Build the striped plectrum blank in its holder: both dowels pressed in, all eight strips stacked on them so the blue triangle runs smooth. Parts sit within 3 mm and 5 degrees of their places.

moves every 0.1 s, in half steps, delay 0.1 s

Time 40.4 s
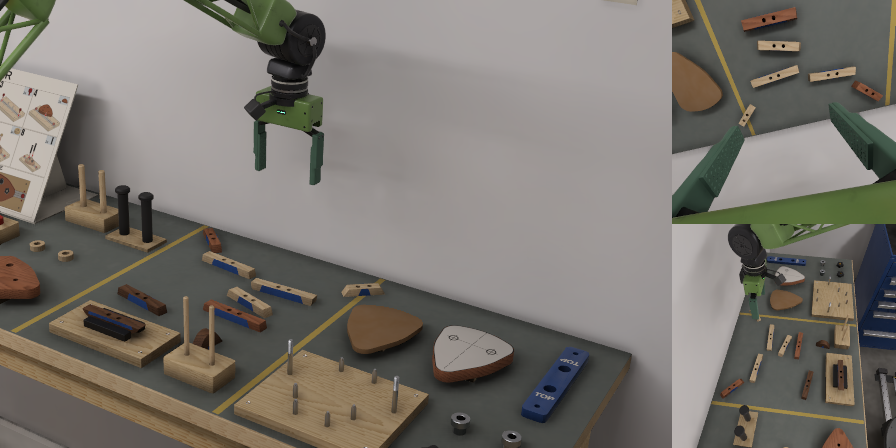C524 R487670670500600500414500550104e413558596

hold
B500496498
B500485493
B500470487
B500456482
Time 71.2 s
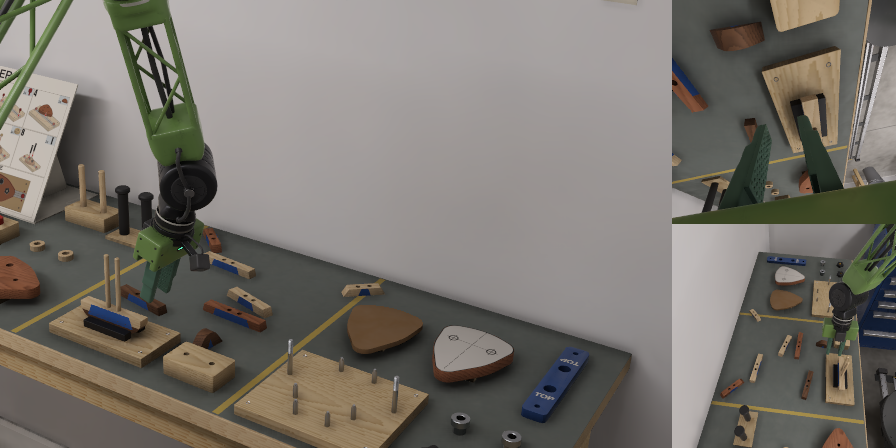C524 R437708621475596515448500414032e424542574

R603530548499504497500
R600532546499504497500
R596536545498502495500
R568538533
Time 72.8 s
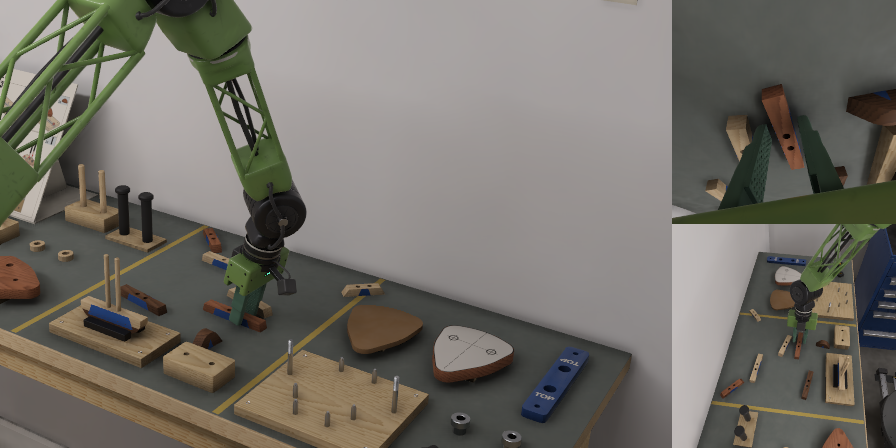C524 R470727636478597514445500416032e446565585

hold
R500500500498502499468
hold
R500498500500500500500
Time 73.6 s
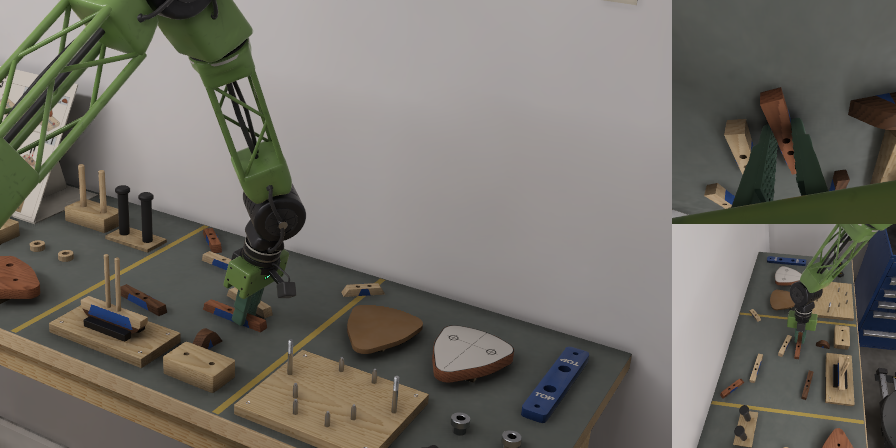C524 R470728636478597514445500417018e446566586

hold
R496476500
R487448496
R461428488501498498500
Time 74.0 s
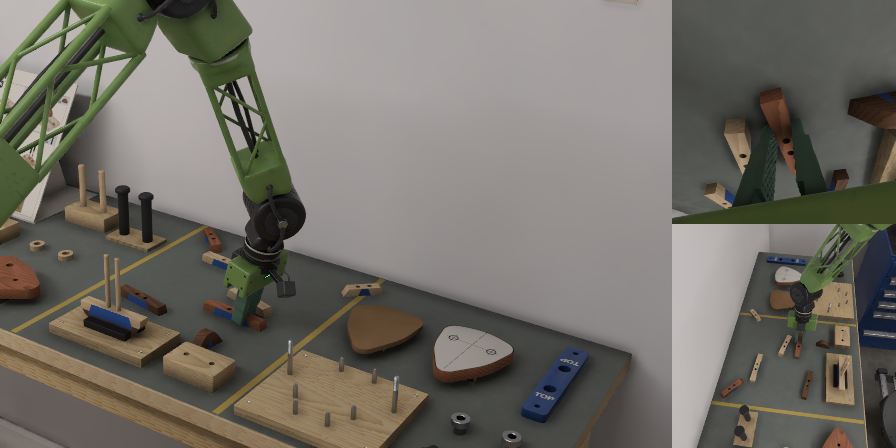C524 R469727636478597514445500417017e445564585

R435426482500496500500
R420424477
R418424476499498502500
R418426476499496502500
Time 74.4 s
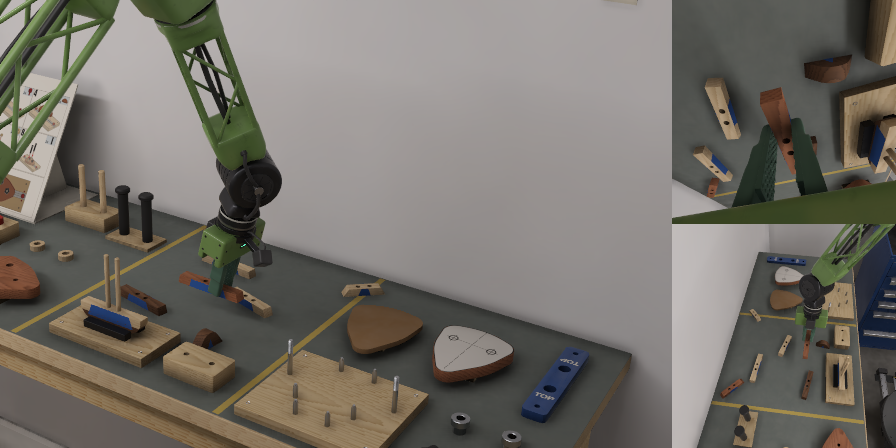C524 R457711632479597514446500416017e433550578

R418426476
R418428476500496500500
R423432476500496500500
R438450481
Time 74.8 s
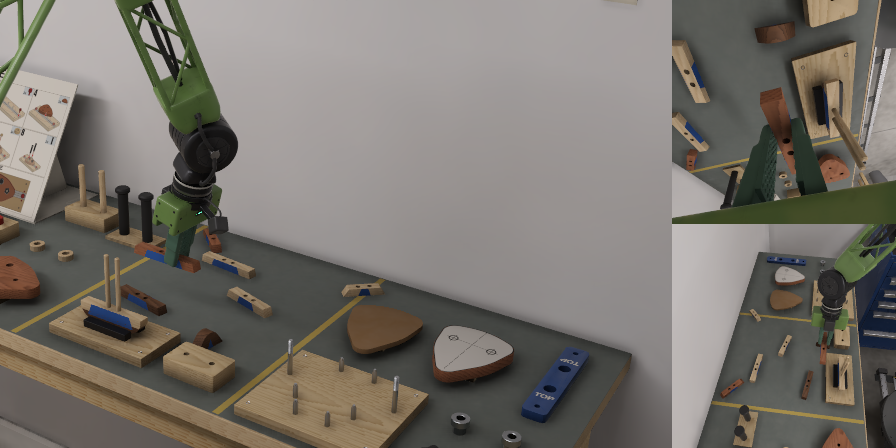C524 R440695627479597514448500415017e417536569

R457468488499498502500
R478486496
hold
R500500500
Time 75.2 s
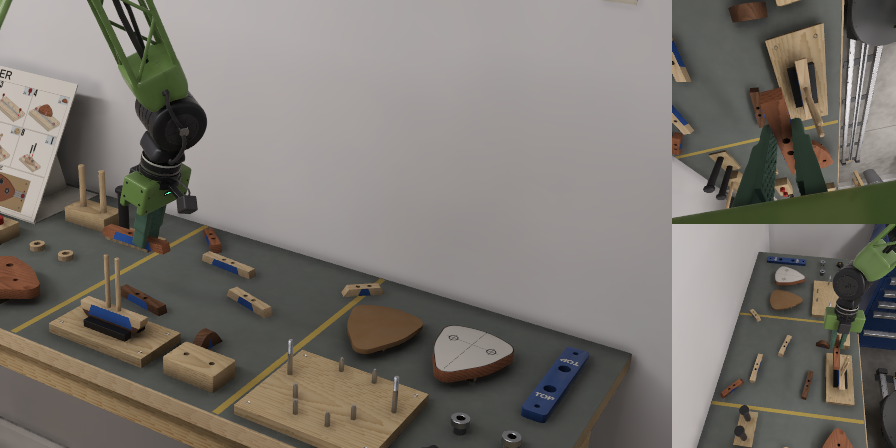C524 R430687624478597513449500414017e409529563

hold
hold
hold
hold
R477502480
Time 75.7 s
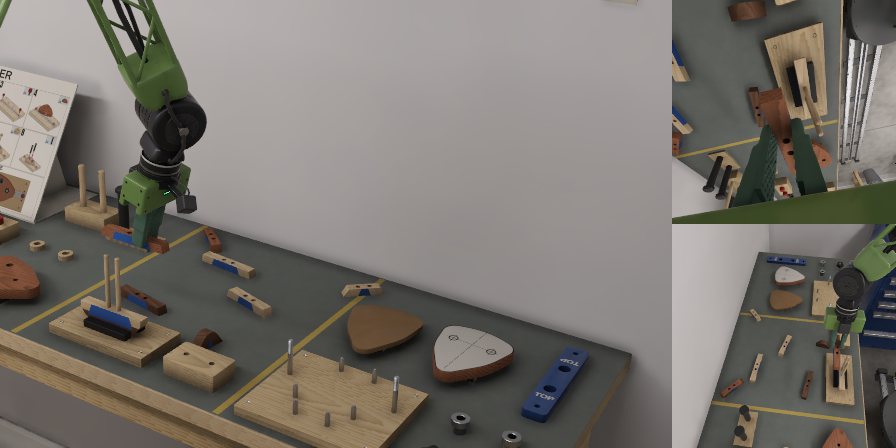C524 R430687624478597513449500414017e409529563

R456504463
R456502463
R471504477
R487508489
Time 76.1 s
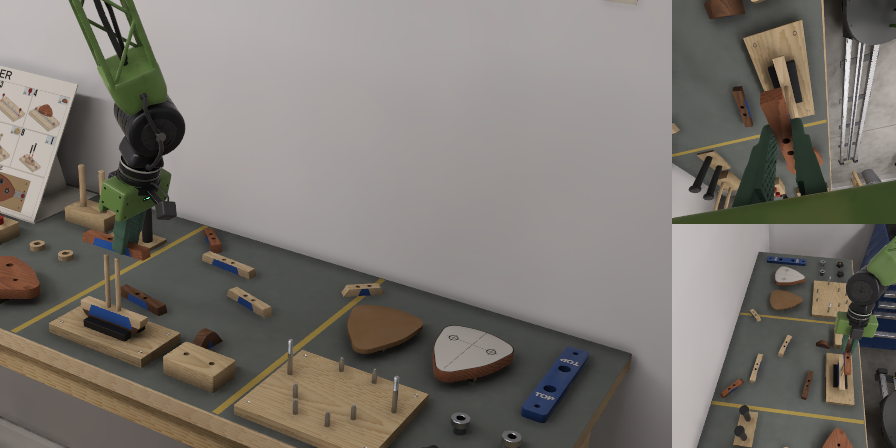C524 R423688618478597513449500414017e405527561

R495510496
R500516500
R500520500
R500530500
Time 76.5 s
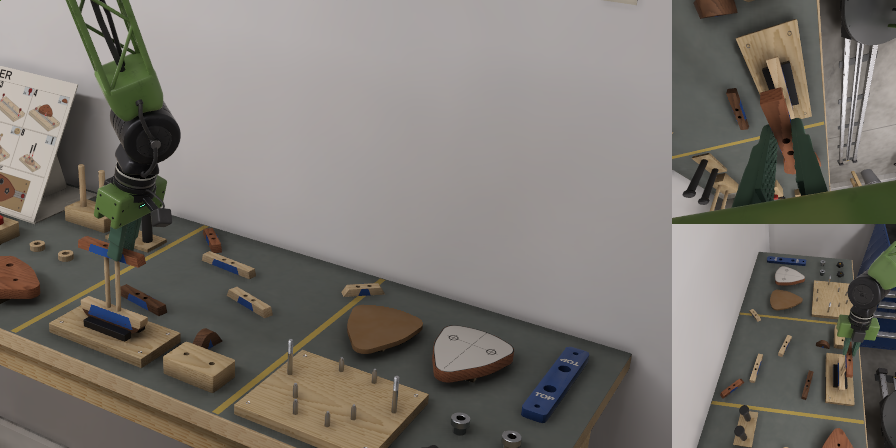C524 R422691617478597513449500414017e406528562

R500542500
R500556500
R501566498
R500572500
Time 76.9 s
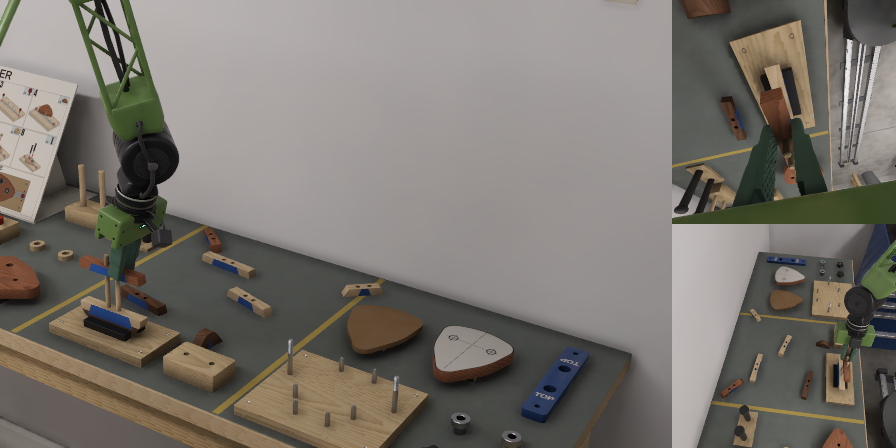C524 R421701617478597513449500414017e410532568

R500568500
R498552499
R501536498
R501518498
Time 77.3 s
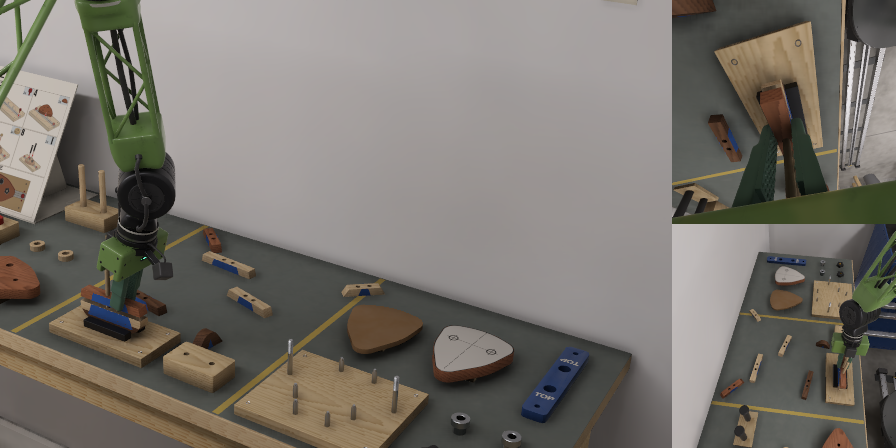C524 R421714617478597513449500414017e416541578

hold
R500502500
hold
R500502500500500500514
hold
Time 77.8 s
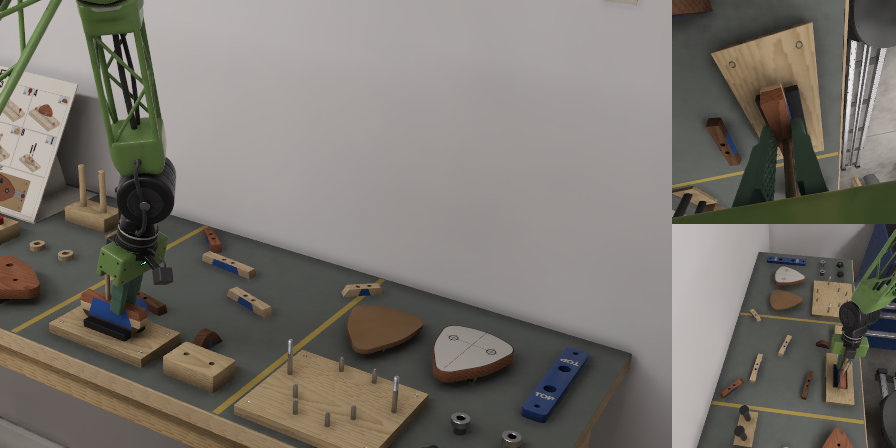C524 R421715617478597513449500414017e417543580

hold
hold
hold
hold
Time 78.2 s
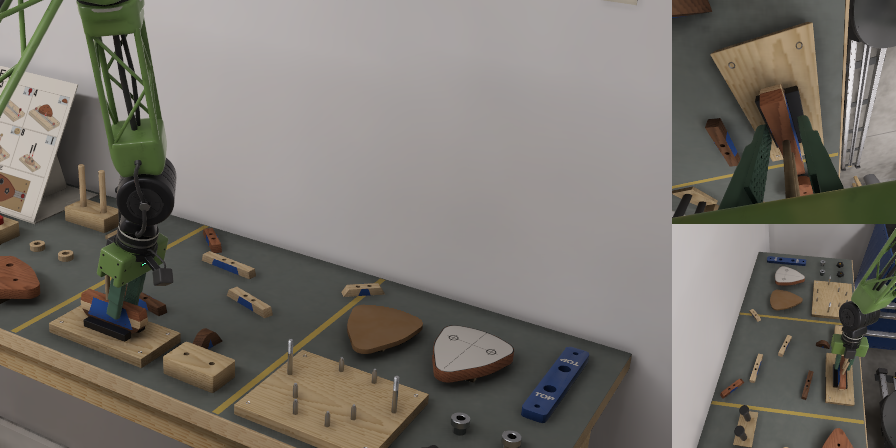C524 R421715617478597513449500414032e417543580

R500474500
R500446500
R498416499
R501402503
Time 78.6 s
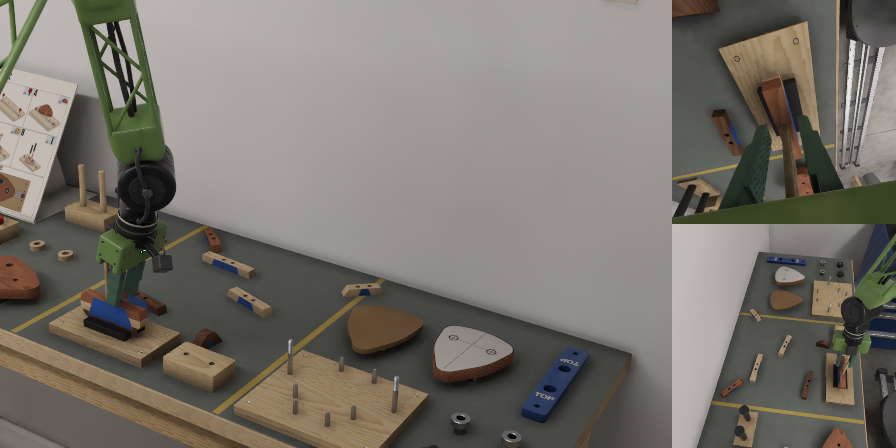C524 R421707617478597513449500414032e415539576

R507396512499500497500
R515404528
R530440557495502496500
R545480582495504493500
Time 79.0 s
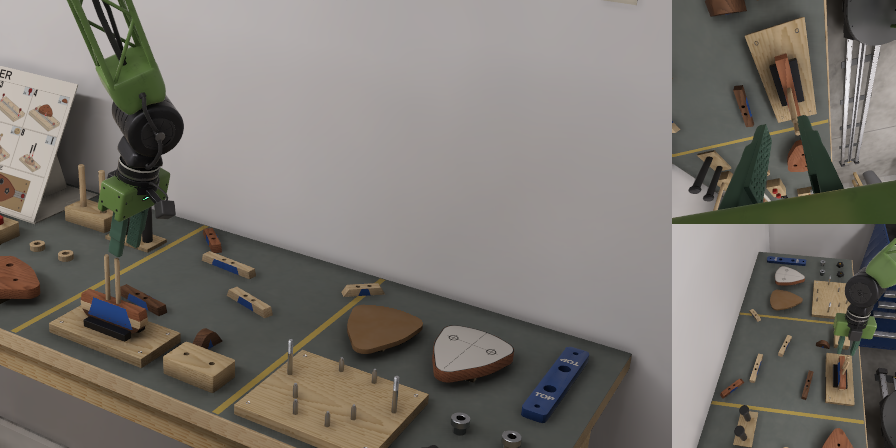C524 R424686621479597513449500414032e405527562

R549514595495504493500
R550530593495502491500
R549540591495502491500
R547548590495504491500
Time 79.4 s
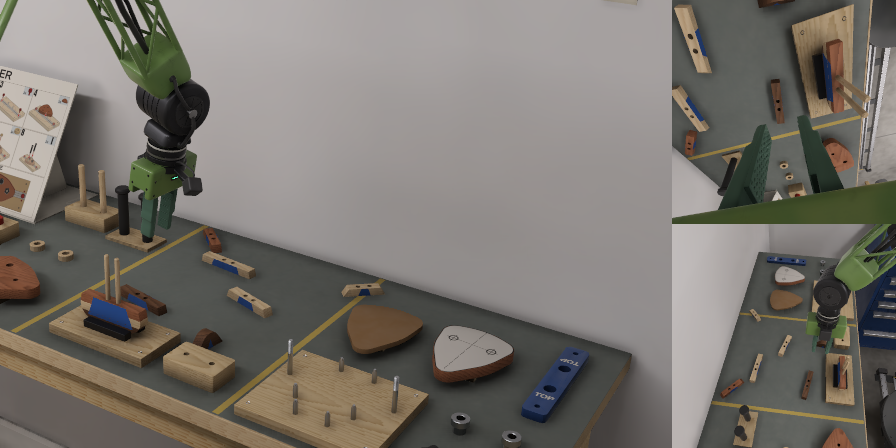C524 R434689640485599509447500415032e407534572

R547552587497504492500
R546554585497502492500
R546556585495502491500
R546558585495504491500
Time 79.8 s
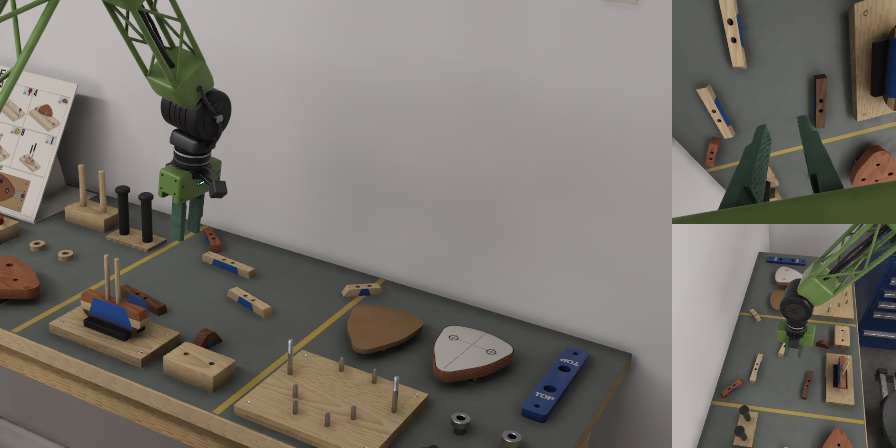C524 R444700659491599505445499416032e413547588

R544556584497504492500
R544556584497504492500
R544556584497502492500
R540558577496502494500
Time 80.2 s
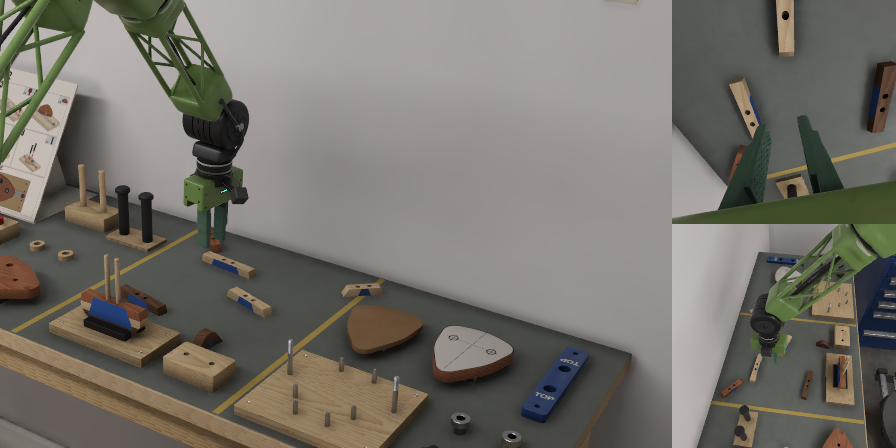C524 R454711677497600502443500418032e418563603

R531554555498502495500
R518544531500502496500
R507522512
hold
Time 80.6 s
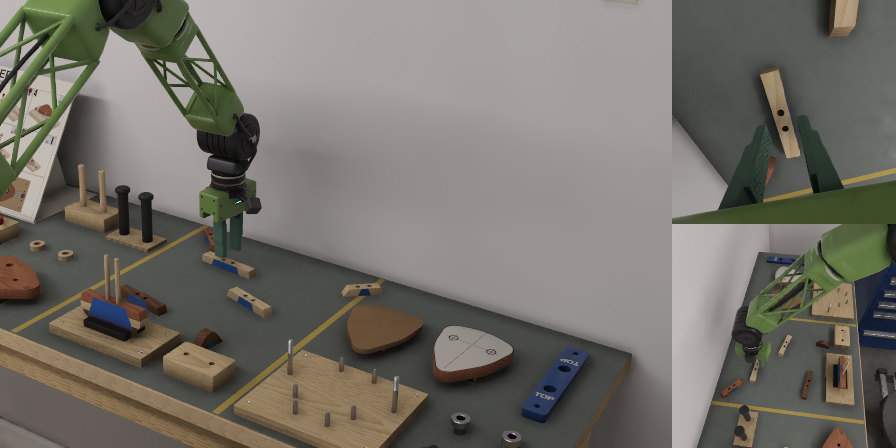C524 R459722687500600500442500419032e421577613

R500500500500500500500
hold
hold
hold
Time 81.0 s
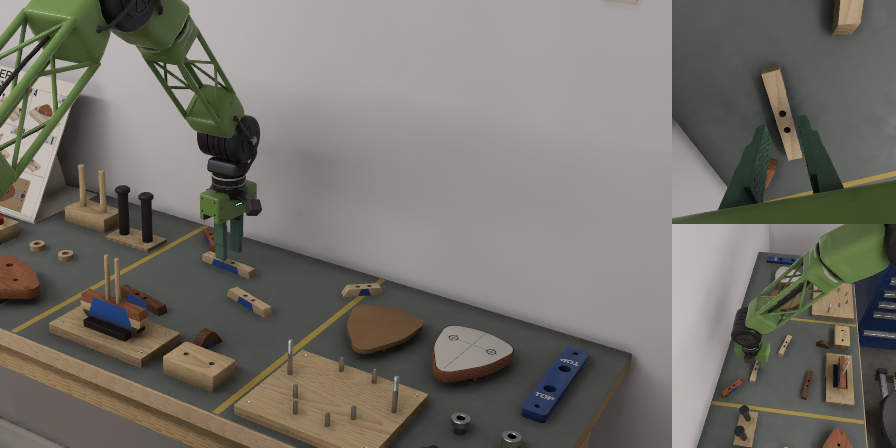C524 R459722687500600500442500419032e422578614

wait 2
R498516499
R498530499
R500536500
R501528498
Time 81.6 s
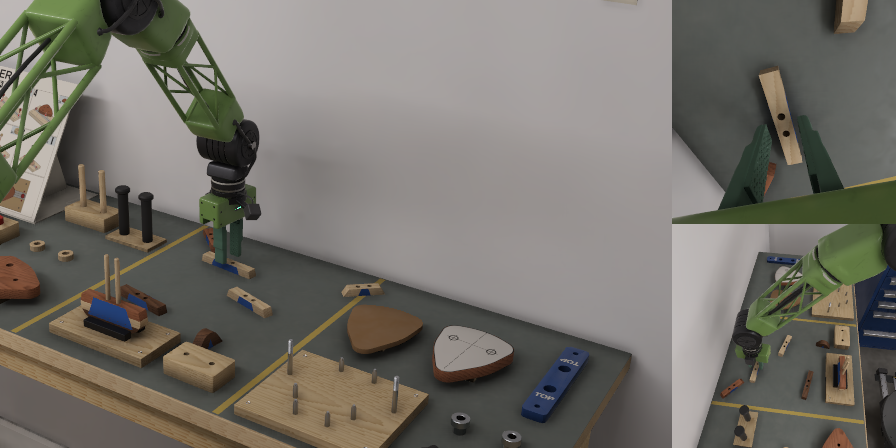C524 R459725687500600500442500419032e422580615

R501516498
R500506500
hold
R500500500500500500468
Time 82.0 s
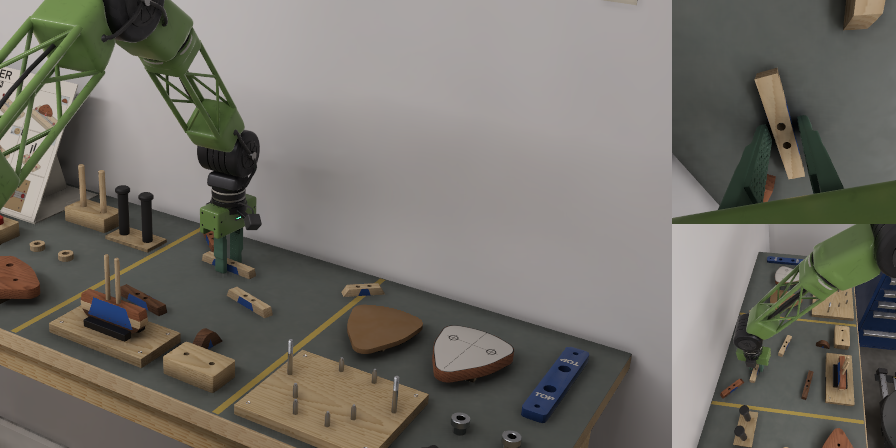C524 R459729687500600500442500419032e423582616

hold
hold
hold
hold
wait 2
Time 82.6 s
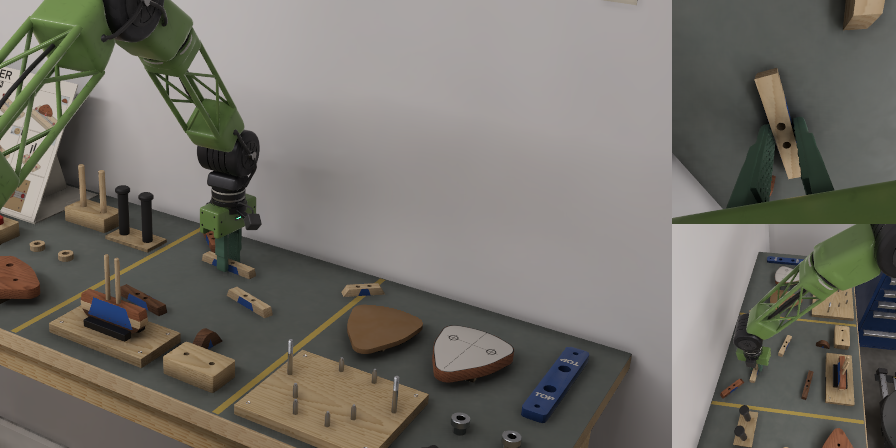C524 R459729687500600500442500419019e423582616

hold
hold
hold
hold
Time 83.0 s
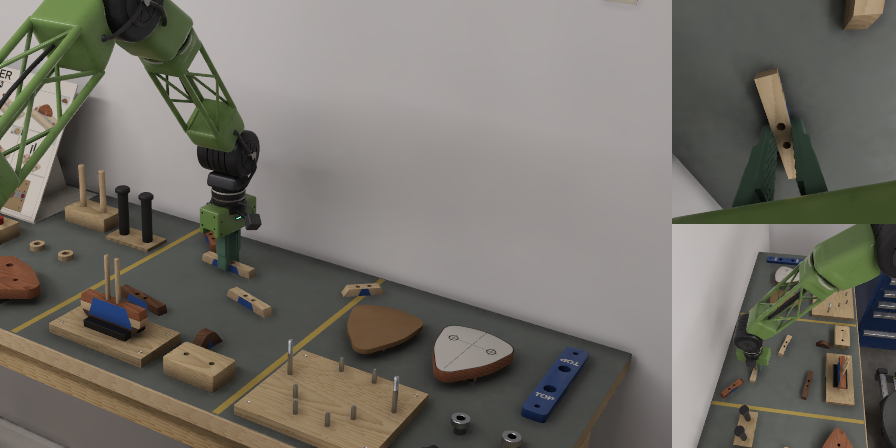C524 R459729687500600500442500419017e423582616

hold
R496476494
R490452484
R473438456500498500500
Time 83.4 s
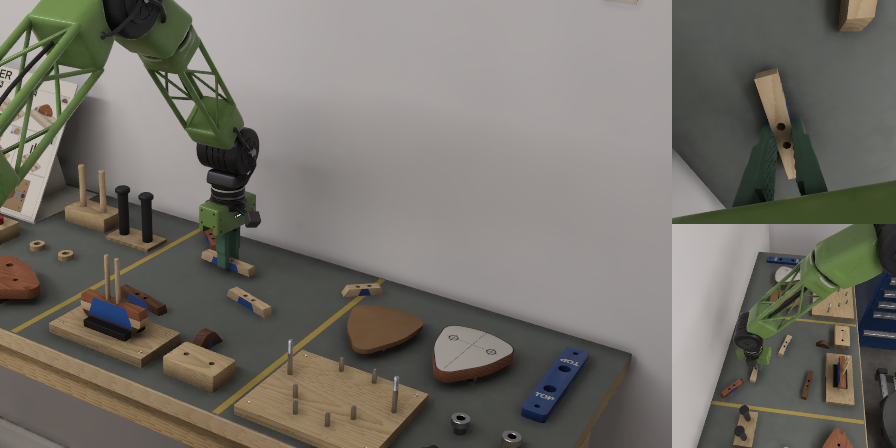C524 R459726686500600500442500419017e423581615

R457442432
R448444415500496500500
R447446412
R447450412497496501500
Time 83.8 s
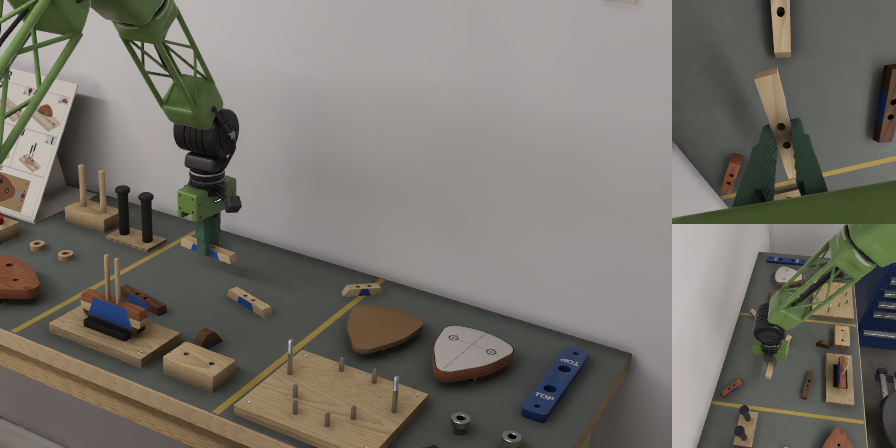C524 R450714671501600501444501417017e417565605

R445450411497496501500
R445448411499496502500
R445448411499496502500
R446448414497496501500
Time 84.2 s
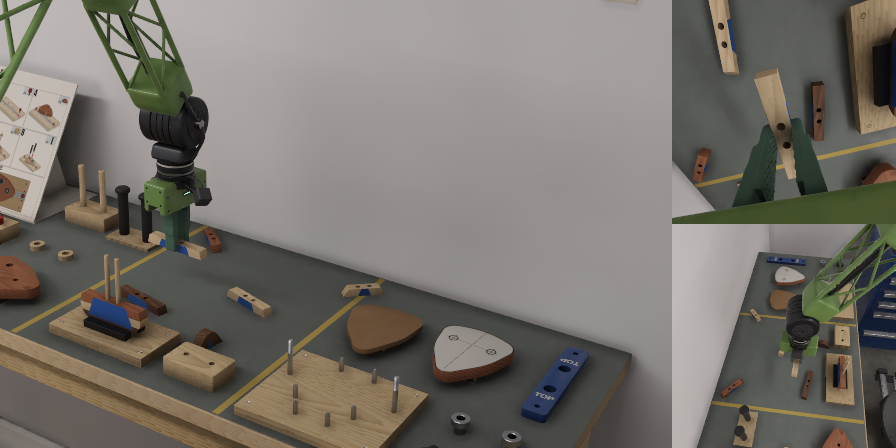C524 R438703652500600501446501416017e409549592

R446448414498496499500
R446450414500496500500
R450452416499496502500
R460466432
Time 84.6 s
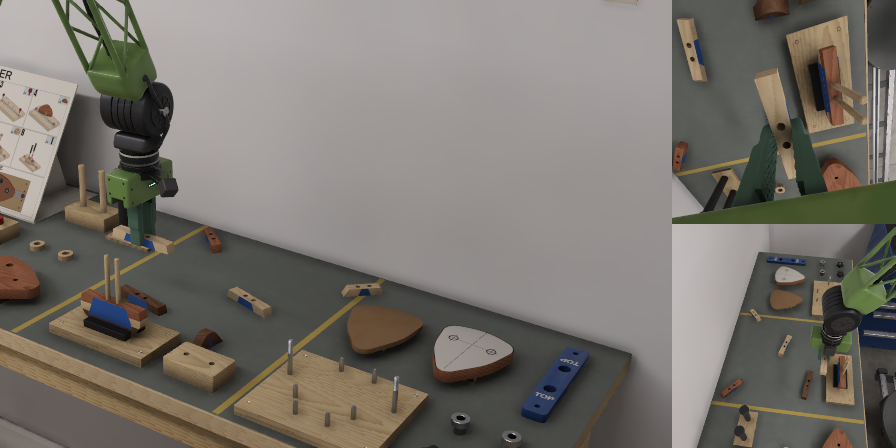C524 R427692634501600501448501414017e400534577

R472480453497498501500
R486494478
hold
hold
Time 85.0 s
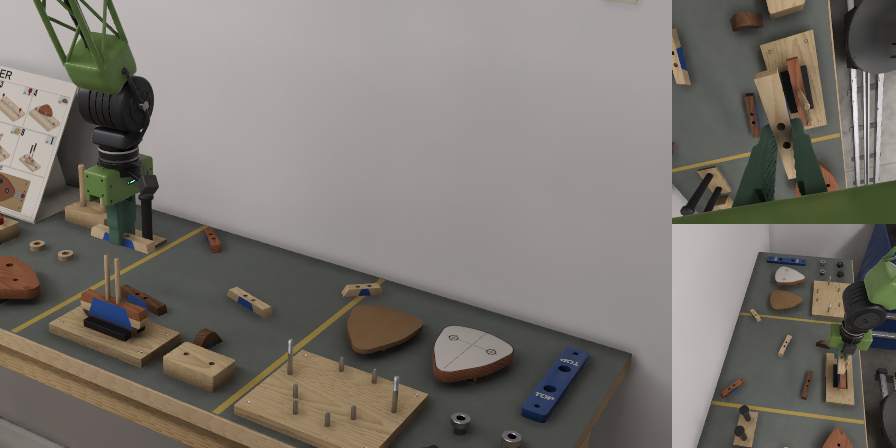C524 R422688625500600500449500414017e395528568

hold
hold
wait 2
R491502482
R481504466
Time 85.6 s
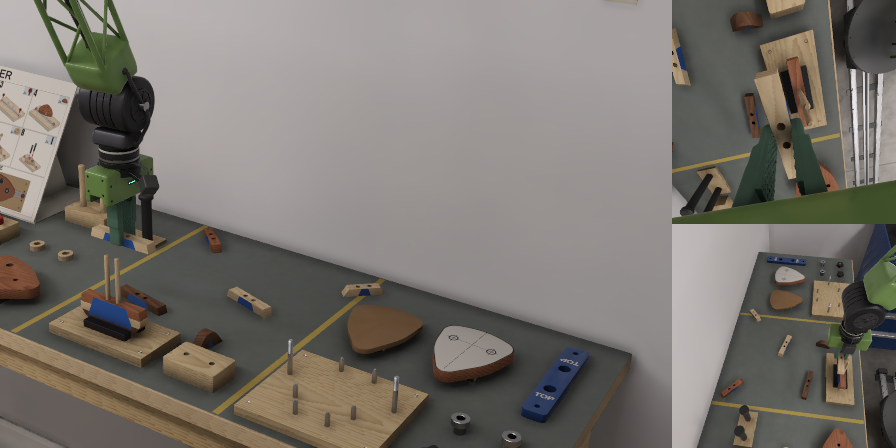C524 R422688625500600500449500414017e395528568

R481502466
R488504479
R494508490500500500500
R497510496
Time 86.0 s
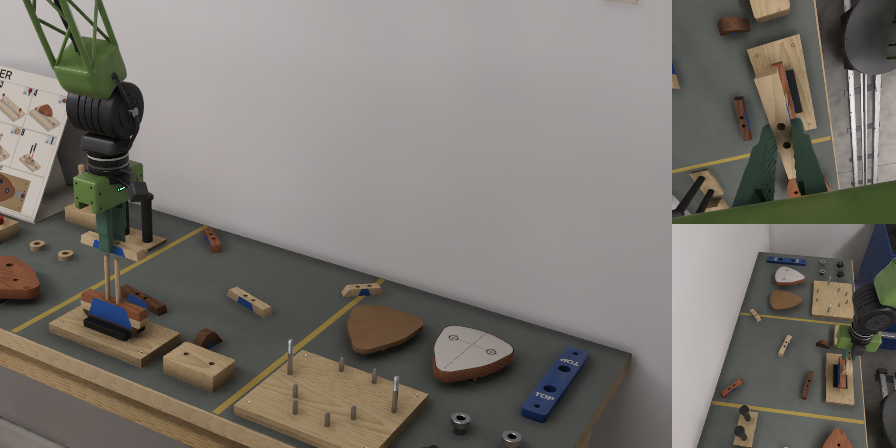C524 R419689619500600500449500414017e394526566

R500514500
R500520500
R500536500
R500552500
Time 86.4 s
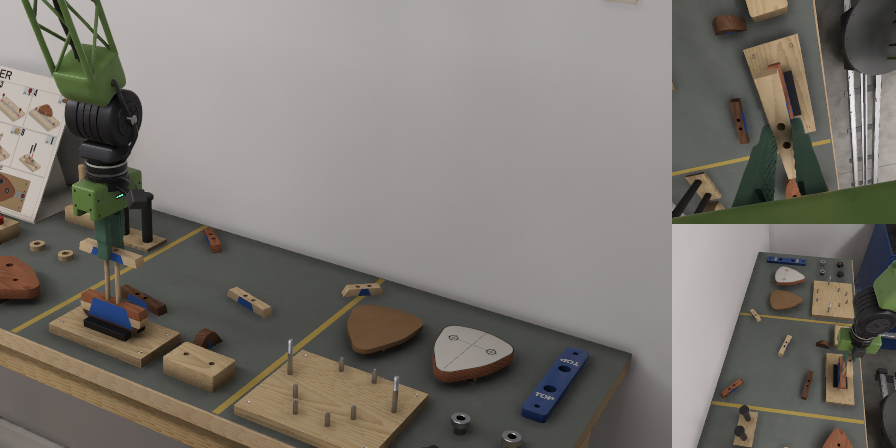C524 R418692619500600500449500414017e395528568

R499570502
R496576500
R497566501
R500546500
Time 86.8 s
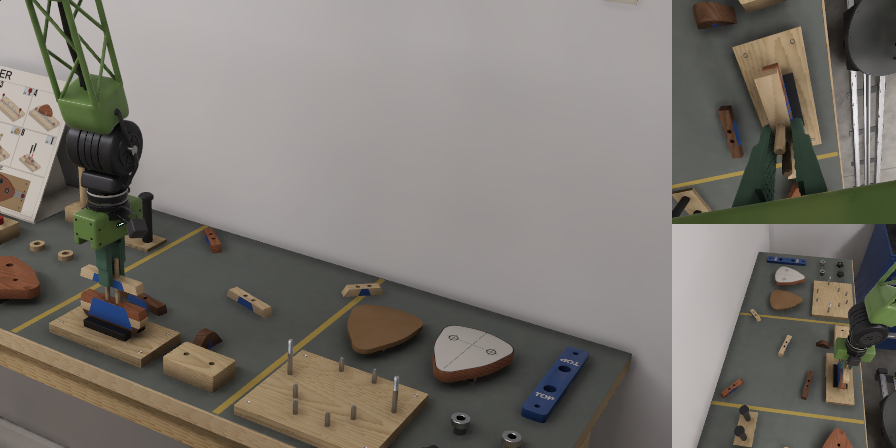C524 R418706619500600500449500414017e400536579

R498524499
hold
hold
R500504500500500500514
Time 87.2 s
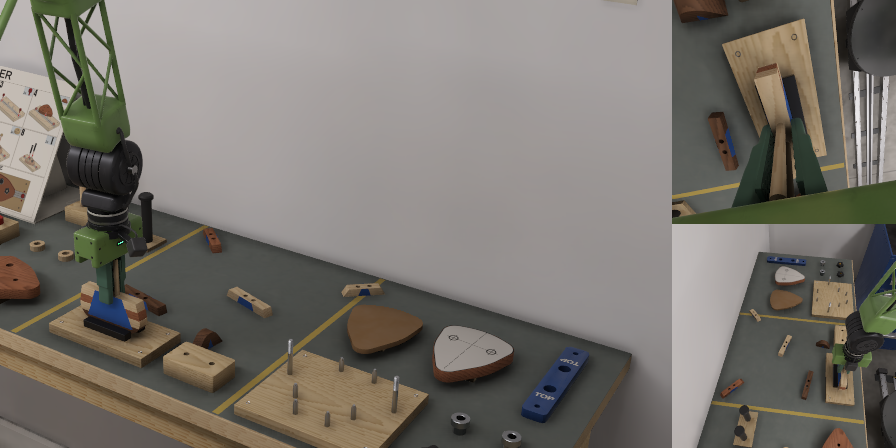C524 R418712619500600500449500414017e402540584

hold
hold
hold
hold
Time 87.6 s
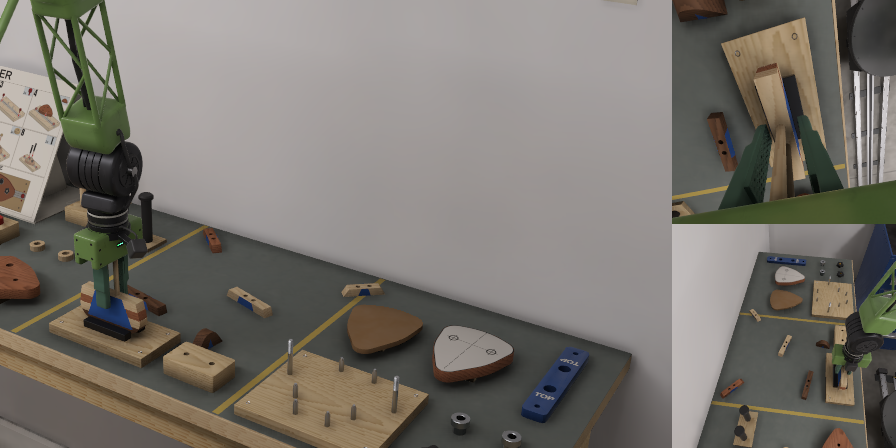C524 R418712619500600500449500414032e402540584

hold
R500476500
R500450500
R499422497
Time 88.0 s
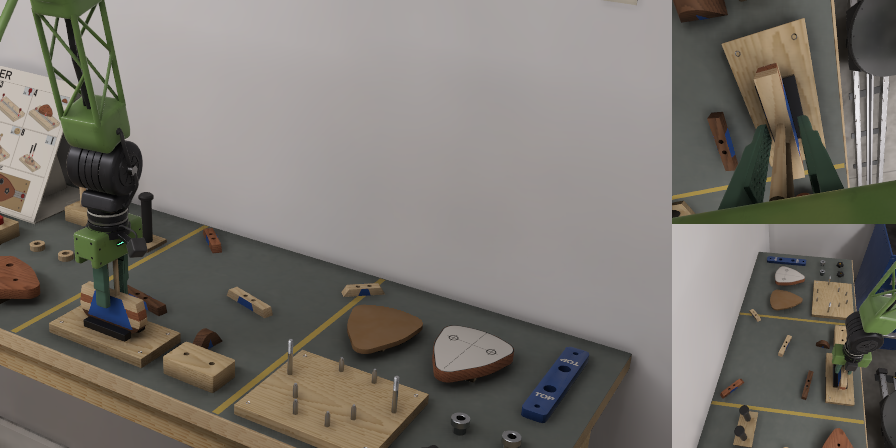C524 R418711619500600500449500414032e401539583

R501408503
R503400517500502500500
R506412534500506500500
R512460562500510500500
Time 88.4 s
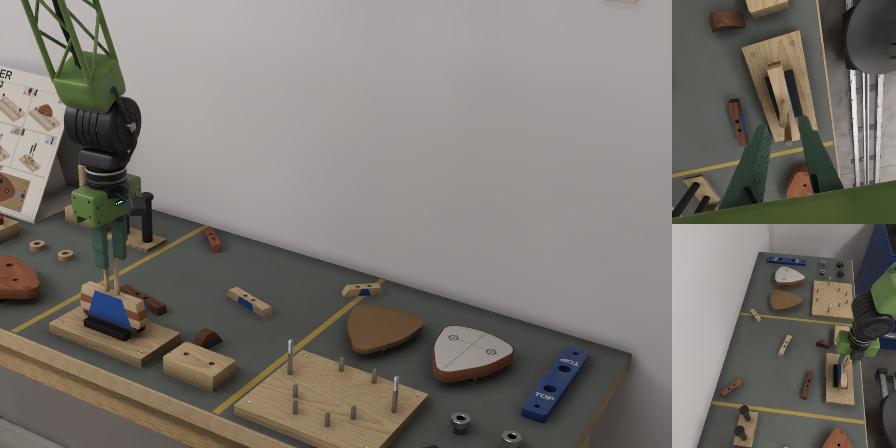C524 R418692620500600500449501414032e395528569

R517512579500512500500
R519556580499512502500
R514576567500512500500
R511586554500510500500
